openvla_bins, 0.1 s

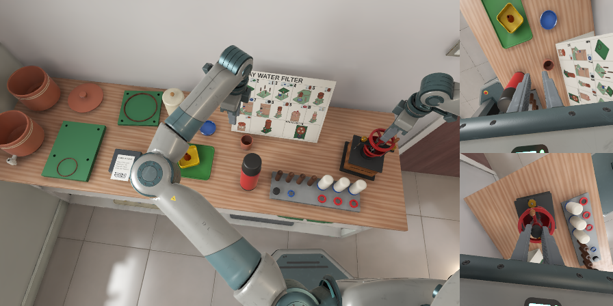R 547 -63 994, 1 40 91, -64 71 -31, 22. L 15 -121 955, 0 40 92, 33 -87 38, 25. Base. Camera 1827, 0 -40 -92

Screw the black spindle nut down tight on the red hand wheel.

128 128 128 128 128 128 0 128 128 128 128 128 128 49 128 128 128
